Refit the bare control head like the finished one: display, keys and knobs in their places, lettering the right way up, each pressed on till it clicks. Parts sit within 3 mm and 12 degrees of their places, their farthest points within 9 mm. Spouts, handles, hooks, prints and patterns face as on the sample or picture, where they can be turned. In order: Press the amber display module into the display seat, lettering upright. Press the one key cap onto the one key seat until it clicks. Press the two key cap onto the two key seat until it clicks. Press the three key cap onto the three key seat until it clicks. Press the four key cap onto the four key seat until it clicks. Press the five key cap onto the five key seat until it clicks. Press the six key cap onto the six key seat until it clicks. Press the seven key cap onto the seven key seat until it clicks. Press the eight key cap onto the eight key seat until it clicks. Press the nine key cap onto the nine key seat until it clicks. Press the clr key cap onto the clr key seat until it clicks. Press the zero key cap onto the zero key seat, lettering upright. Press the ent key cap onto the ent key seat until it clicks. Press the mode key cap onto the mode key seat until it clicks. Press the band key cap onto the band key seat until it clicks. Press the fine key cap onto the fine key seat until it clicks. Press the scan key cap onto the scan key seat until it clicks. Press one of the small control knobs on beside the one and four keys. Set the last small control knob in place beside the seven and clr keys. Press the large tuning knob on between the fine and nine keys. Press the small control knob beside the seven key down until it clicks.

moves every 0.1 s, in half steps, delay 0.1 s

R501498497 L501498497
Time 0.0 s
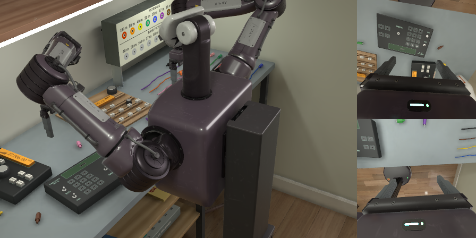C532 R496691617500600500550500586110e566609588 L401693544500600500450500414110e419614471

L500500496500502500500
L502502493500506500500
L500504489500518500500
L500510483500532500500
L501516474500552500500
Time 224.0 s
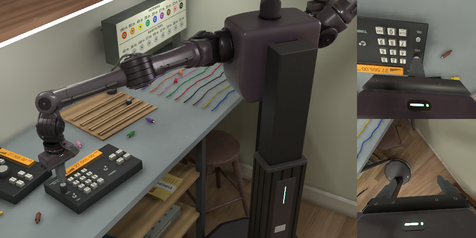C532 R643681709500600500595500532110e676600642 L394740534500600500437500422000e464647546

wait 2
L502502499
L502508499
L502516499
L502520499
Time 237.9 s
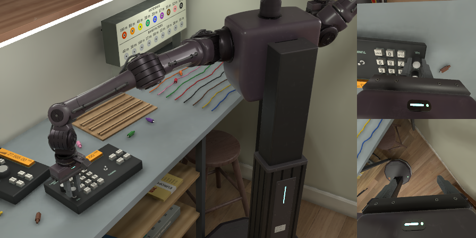C532 R643681709500600500595500532110e676599642 L405747525500600500437500422024e470644540

L502520499
L502518499
L504522499
L502520499
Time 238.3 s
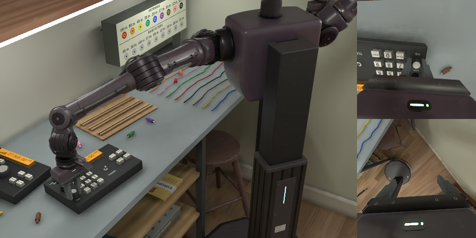C532 R643682709500600500595500532110e676599642 L405749526500600500437500422025e469646541

hold
hold
hold
L502510499
L502506499
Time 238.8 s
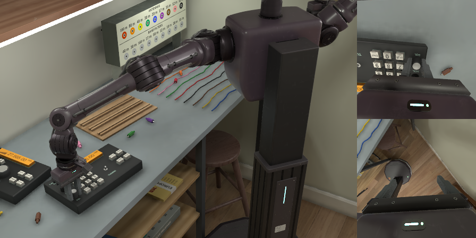C532 R643682709500600500595500532110e676599642 L405750525500600500437500422024e469646541

L502502499500500500500
L504500499500500500510
L504498499
hold
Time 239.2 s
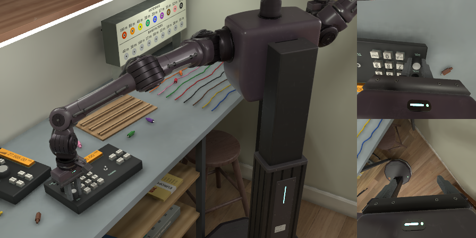C532 R643681709500600500595500532110e676599642 L405750525500600500437500422024e470646541

hold
hold
L503498501
hold
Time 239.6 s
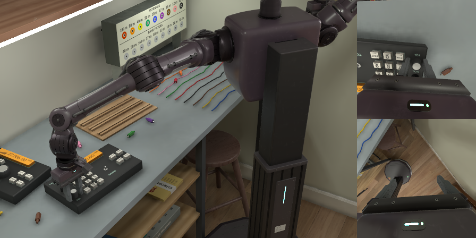C532 R643681709500600500595500532110e676599642 L405750525500600500437500422034e470646541

hold
L502494499
L502486499
L502472499
L503460501
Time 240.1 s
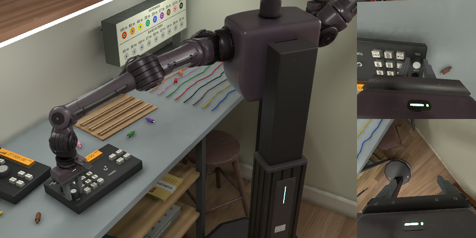C532 R642681709500600500595500532110e676599642 L405749525500600500437500422034e470645541

L505460507
L503468514503502501530
L501480530503506501500
L501490549501508502500
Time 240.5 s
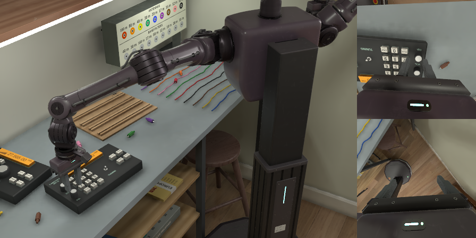C532 R643681709500600500595500532110e676599642 L405740528500600501436500423034e472640540

L501492570501512504500
L503488591503514503500
L504488610503516503500e505504496
L504488623503518503500
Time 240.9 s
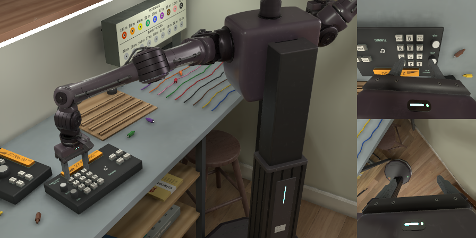C532 R643681709500600500595500532110e676599642 L405738545498600502429500430064e474638539

L503488630505518502500
L504490633506518504500
L504490633506518504500
L502490634505518502500
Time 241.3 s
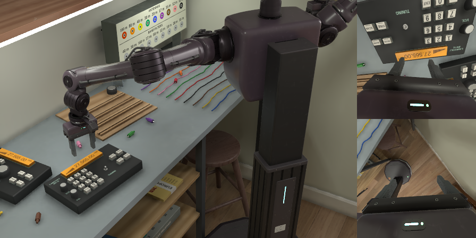C532 R643681709500600500595500532110e676599642 L406736575495600506420500440064e472639540

L502494634505518502500e454518537
L505494635505518502500e452524542
L504494633505518502500e451522546
L503496632505518502500e449522556
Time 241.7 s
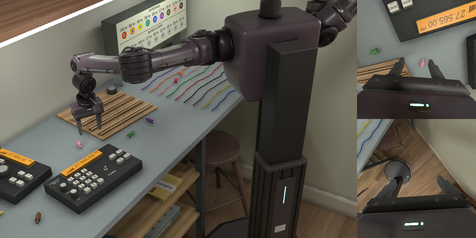C532 R643681709500600500595500532110e676599642 L406735605495599510412500452064e462643548

L503498632505518502500
L504498633506518504500
L506500633505518502500
L506500633505518502500
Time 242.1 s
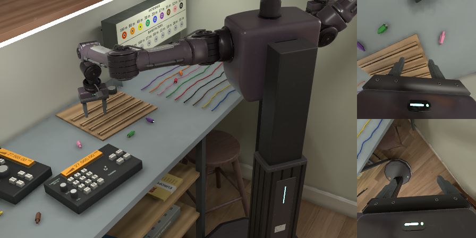C532 R643681709500600500595500532110e676599642 L407735635495599514406500465064e451648563

L506502633505518502500
L505502631507518502500
L504504633507518502500
L504506633505518502500
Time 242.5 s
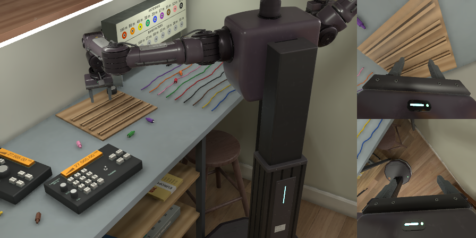C532 R643681709500600500595500532110e676599642 L408736665496598519402501478064e443653584

L506506633505518502500e496516624
L505506631507518502500
L503504625507518502500
L507508613505516502500
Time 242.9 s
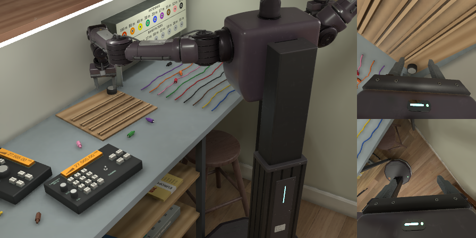C532 R643681709500600500595500532110e676600641 L408738696499597524400501492064e442658611

L507510596505514502500
L504512578504512500500
L502520557503508501500
L503524535503506501500
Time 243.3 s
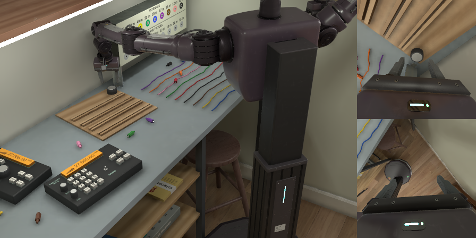C532 R643681709500600500595500532110e676600641 L410741716502596526400501503064e452660637

L500520517
L498512507
L501506497501500502500
L502502493
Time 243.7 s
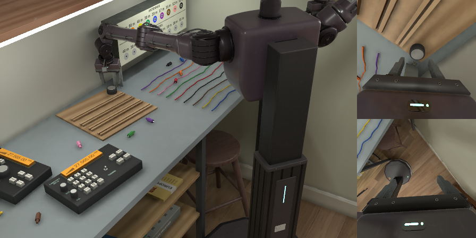C532 R643682709500600500595500532110e676600641 L410746721502596527400500506064e463663652

Le495498493
hold
hold
hold
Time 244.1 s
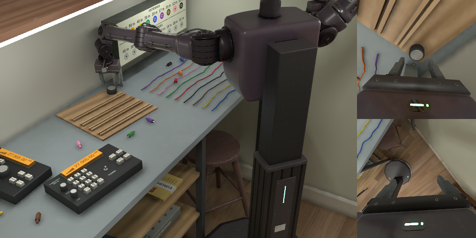C532 R643681709500600500595500532110e677600641 L409746721501596527400500506064e462662651

hold
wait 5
L504500494
L505504492502500499500e493502492
L505514492e489504487
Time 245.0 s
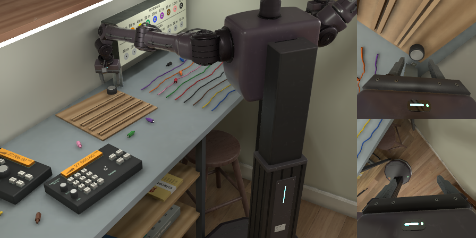C532 R643681709500600500595500532110e677600641 L409746721501596527400500506064e462663651

L503524490e499510496
L504532494e508518505
L505532496e514522508
L505526496e511520506
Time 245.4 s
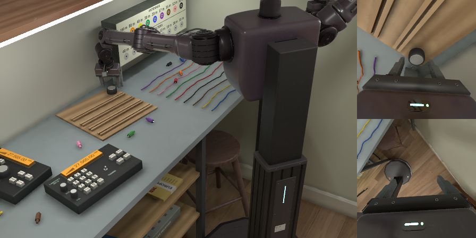C532 R643681709500600500595500532110e677599641 L409751720502596528400500505064e461664649

L503518497e508514503
L502510495e503506501
hold
L502498495
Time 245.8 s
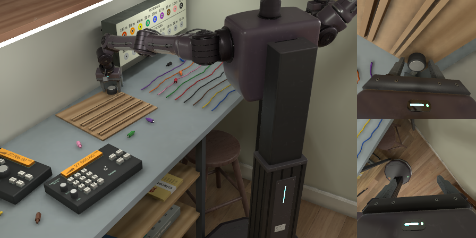C532 R643682709500600500595500532110e677600641 L409756720502596528400500506064e462667649

hold
L505498496500500500460
L505496496500500500460
L502496495500500500460
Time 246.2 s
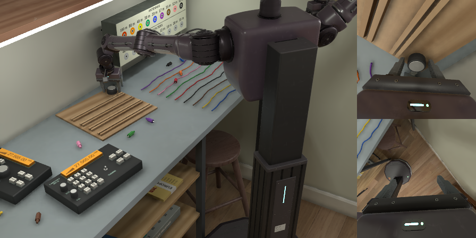C532 R643681709500600500595500532110e677600641 L409757720502596528400500506064e462667649

L502496495
hold
L505498496501500502460
L505498496501500502490
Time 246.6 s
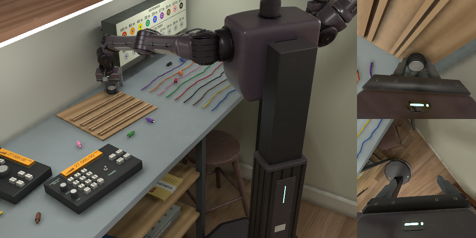C532 R643681709500600500595500532110e677600641 L409756720502596527400500506049e462667650

L502498495500500500490
L502498495500500500490
hold
hold
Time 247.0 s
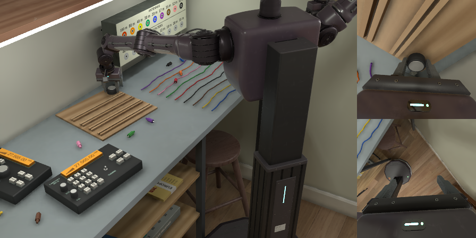C532 R643681709500600500595500532110e677600641 L409756720501596528400500506049e462667649

hold
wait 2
L504498494
L505498492
hold
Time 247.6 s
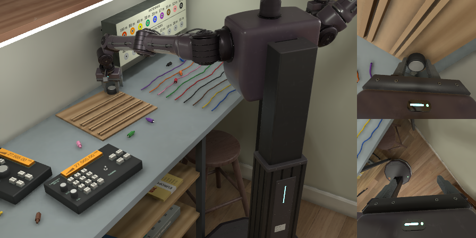C532 R643681709500600500595500532110e677600641 L409756720501596528400500505049e461667649

hold
hold
L504492494
L504484494
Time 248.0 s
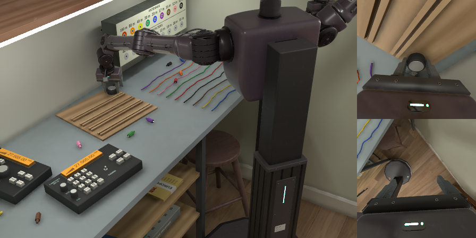C532 R643681709500600500595500532110e677600641 L409756720501596528400500505049e460666648

L503468492
L504452488
L504438473
L507434457499502498500
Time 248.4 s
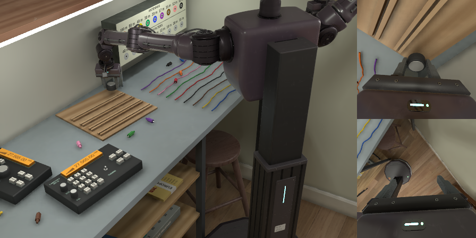C532 R643681709500600500595500532110e677600641 L410749718501596528400499505049e456661643

L510444436501504497500
L513460416501506497500e458472396
L514474396500508500500e465478385
L516484380500508500500
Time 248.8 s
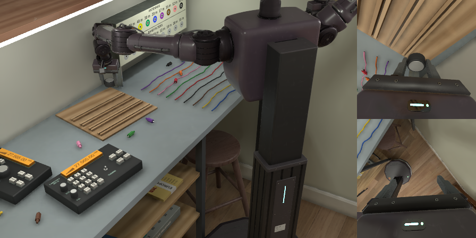C532 R643681709500600500595500532110e677600641 L411738703502596528400500509049e444653622

L517490371499508498500
L518490367499508498500
L519492366499508498500
L518492367500508500500
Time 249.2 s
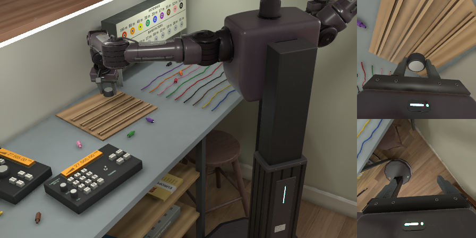C532 R643681709500600500595500532110e676600641 L414736674504596528401500514049e441652592

L518494367500508500500
L518496367499508498500
L517498365497508499500e551512403
L516500368500506500500e557506408
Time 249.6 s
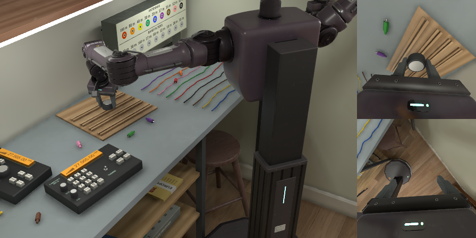C532 R643681709500600500595500532110e676600642 L417735648506596528402500520049e449653566

L518502367500506500500e561486414
L517502365499508498500e562462427
L516502368500508500500e565464441
L516504368500506500500e568476442
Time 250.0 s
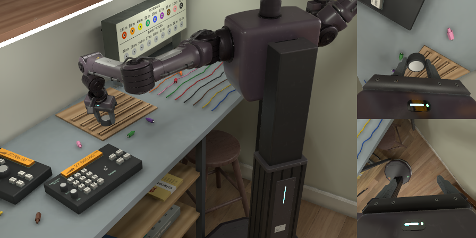C532 R643681709500600500595500532110e676599642 L420735614508596527403500526049e463651546

L516506370500506500500e564480454
L516508368500508500500e557476465
L515508372500508500500e551482472
L515508383498506501500
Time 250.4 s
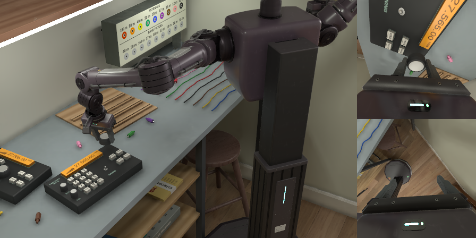C532 R643681709500600500595500532110e676599642 L423737585509596527405500531049e478645535

L513508399498506501500
L511508417500506500500
L508506441
L505504464498502501500
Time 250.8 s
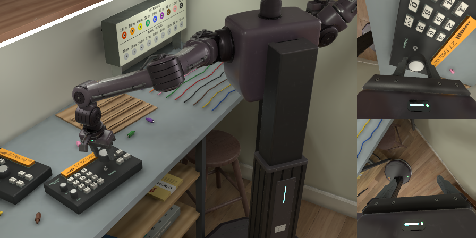C532 R643681709500600500595500532110e676599642 L425739565510596527406500535049e485641532

L505506479
L503510492
L502510499
L500508500
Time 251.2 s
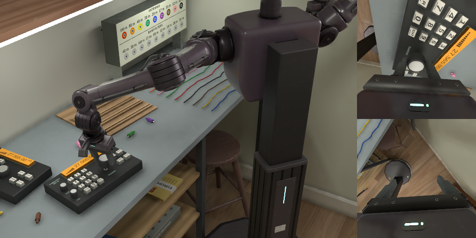C532 R643681709500600500595500532110e676599642 L426741560510596526407500536049e485641532

hold
hold
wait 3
L501500504
hold
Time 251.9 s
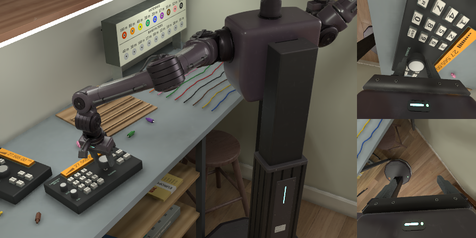C532 R643681709500600500595500532110e676599642 L426742560510596526407500536049e485641532

L501498502
hold
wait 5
L500500500
L500504500
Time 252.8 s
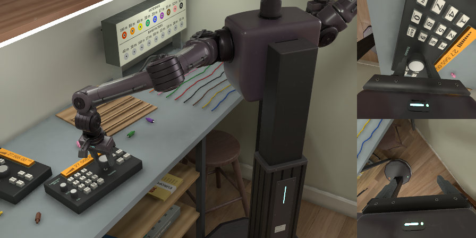C532 R643681709500600500595500532110e676599642 L426742561510596526407500536049e485641532

L501508502
L502510499
L502510499
L502512499
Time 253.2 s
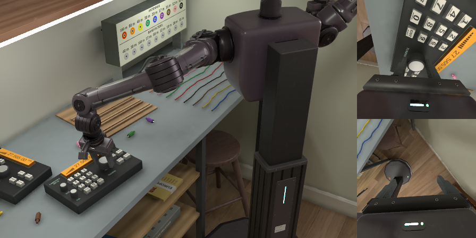C532 R643681709500600500595500532110e676599642 L425744561510596526407500536049e484642532

L502514499
L502518499
L502520499
L502518499
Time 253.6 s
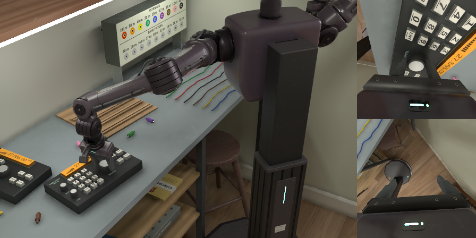C532 R643681709500600500595500532110e676599642 L425748561510596526407500536049e483644532

L502520499e496518501
L502522499
L502522499499500498500
hold
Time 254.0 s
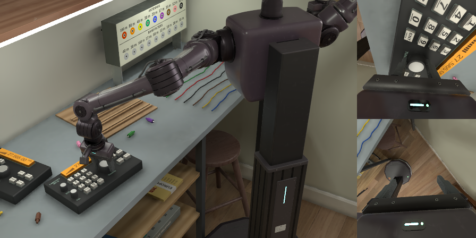C532 R643682709500600500595500532110e676599642 L425749561509596527407499536049e483646532

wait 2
L501514497
hold
L501510497
L502506499
L504502499500500500500
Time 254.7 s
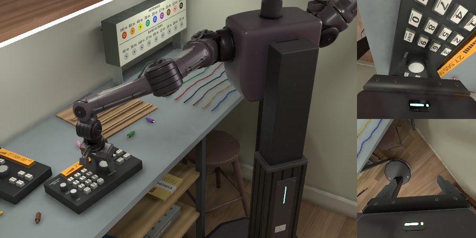C532 R643682709500600500595500532110e676599642 L425749561510596527407499536049e482646533

L504498499500500500510
hold
hold
hold
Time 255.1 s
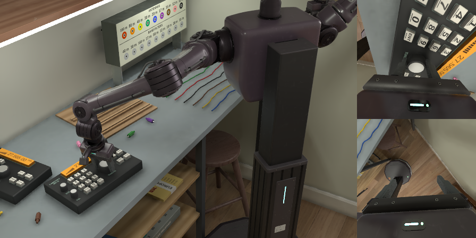C532 R642681709500600500595500532110e676599642 L425749561510596527407499536049e483646532

hold
hold
hold
hold
L502494499
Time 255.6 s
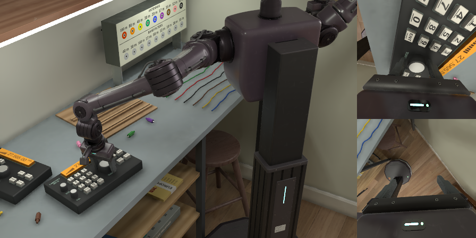C532 R643681709500600500595500532110e676599642 L426749561510596526407500536059e483645532

L502488499
L502472499
L504452499500500500521
L514436492496496501500
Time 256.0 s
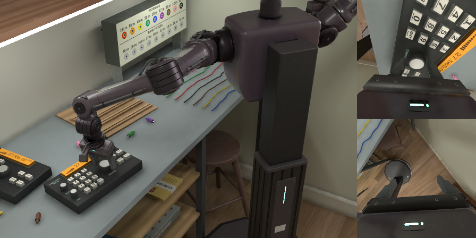C532 R643681709500600500595500532110e676599642 L426746561510596526407500536059e484644532

L523432487494492502500
L520450486493490505500e527420509
L519474488494492502500e497372542
L521486492496496501500e478370566
